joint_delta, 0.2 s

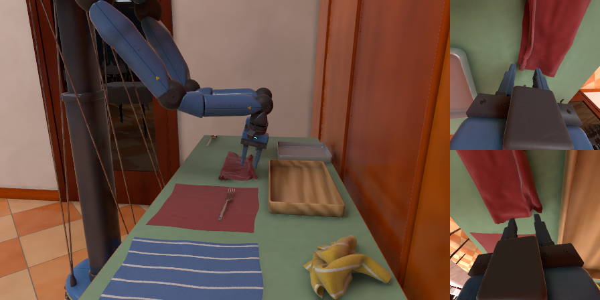R joints -22 29 60 4 -99 -69, 521 -23 65, -20 0 -98, 98 1 -20, 38. L joints 0 20 72 0 -104 -89, 515 210 64, -20 -1 -98, -98 -1 20, 39. Torso joints 728. Base. Camera 597 -1183 468, -14 95 -29, 99 14 -1

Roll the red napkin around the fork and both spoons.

R497476551496479505509 L499477548495484501508 B500500500
